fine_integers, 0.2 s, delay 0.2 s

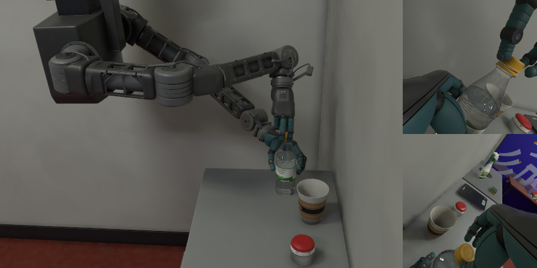R 656 -211 219, 0 0 -100, 0 -100 0, 34, tips 12 21 124, 22 69 125, 3 69 126, -10 43 56. L 656 -209 99, 0 -91 -42, -100 0 -1, 63, tips 14 -9 124, 22 -86 126, 4 -87 126, -12 -87 122. Camera 625 -1385 914, -16 85 -50, 99 14 -8
65634,-21123,21932,31384,16,-69,3355,1185,2084,12398,2242,6946,12496,293,6933,12558,-995,4301,5618,65583,-20922,9904,15199,-15265,9778,6290,1401,-876,12387,2166,-8586,12575,443,-8747,12588,-1227,-8690,12195

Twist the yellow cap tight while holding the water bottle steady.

65615,-21134,21898,31384,-37,-86,5480,1523,1080,12408,2342,8146,12496,538,8098,12552,-991,4000,6426,65631,-20946,9825,15258,-15247,9791,9600,1459,1237,12335,2070,-10586,12395,443,-10647,12488,-1233,-10687,12121
